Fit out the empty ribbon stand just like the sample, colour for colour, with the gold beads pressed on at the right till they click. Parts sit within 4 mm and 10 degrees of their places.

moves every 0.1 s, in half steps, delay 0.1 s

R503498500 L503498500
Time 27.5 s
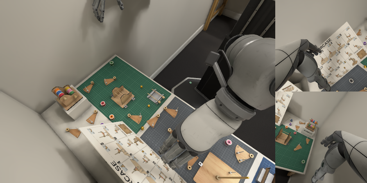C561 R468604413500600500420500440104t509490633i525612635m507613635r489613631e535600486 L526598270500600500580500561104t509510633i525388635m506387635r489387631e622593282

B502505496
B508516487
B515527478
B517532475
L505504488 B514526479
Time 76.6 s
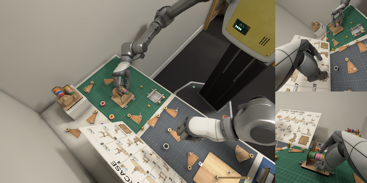C561 R477673351509571430444445438018t515526635i517575636m507547578r489543570e540651471 L542640281482597484593512465024t514477634i516421635m507453580r489456572e650618244

hold
Rm500502503
hold
R503498500
R508484503m500501501
R510468510m500501500
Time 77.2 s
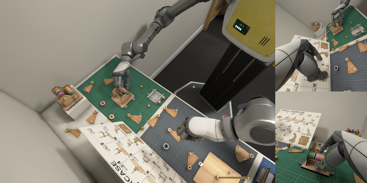C561 R478672351509571430444445438018t515527635i517575636m506547584r489544571e540651472 L541641281482597484593512465024t514477634i516421635m507453580r489456572e650618244

R511448519501500498500t500496500i500504500m500500498
R509434517502502497500
R497418490508508493500m500500498
R485414461513516487500m500499498
R474430439516522482500
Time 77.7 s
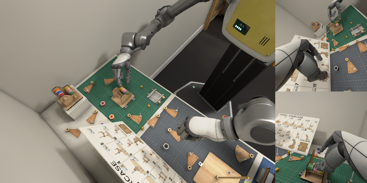C561 R478657352509573432440449438024t514523634i517579636m507548581r489544571e541651472 L542640282482597484593512465024t514477634i516421635m507453580r489456572e650618244

R472456432520526480500
R473478431523528480500
R473490434523528480500
R473494434523528480500
R473496434523528480500
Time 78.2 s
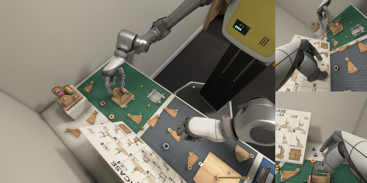C561 R470649336509582444420473447024t514523634i517579636m507547580r489544571e532655446 L541641281482597484593512465024t514477634i516421635m507453580r489456572e650618244

R473496434523528480500
R473502436522526482500
R477528444519524485500
R483558457515520487500
R493578477510512490500
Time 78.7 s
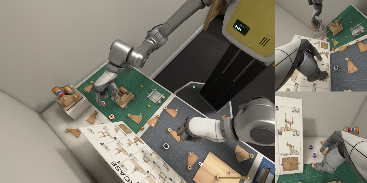C561 R464653321513589457407496464024t514523634i517579636m507547580r489544571e524649421 L542641281482597484593512465024t514477634i516421635m507453580r489456572e650618244

R498580493
R502566501503502500500
R500546503
R502522501
R502508501
